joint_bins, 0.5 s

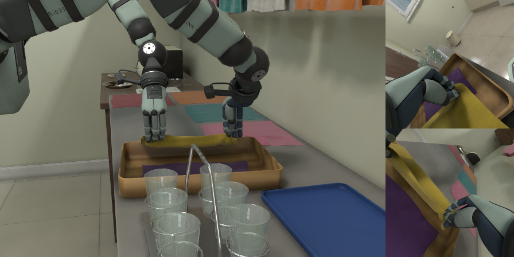R joints 117 18 19 74 -17 -42 -76, 579 -127 76, 0 0 -100, 16 99 0, 0, tips 16 46 100, 17 55 104, 4 31 101, -11 42 103. L joints 124 0 41 103 -3 -19 -75, 394 -97 77, 0 -1 -100, 16 99 -1, 0, tips 15 -30 104, 18 -41 105, 4 -37 105, -10 -39 102. Torso joints 675. Base. Camera 254 -882 342, 28 91 -29, 96 -29 0

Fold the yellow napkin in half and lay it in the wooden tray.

123 139 118 128 121 127 117 0 128 128 128 128 128 128 128 128 128 128 128 128 115 108 133 112 130 135 135 0 128 128 128 128 128 128 128 128 128 128 128 128 128 128 128 128
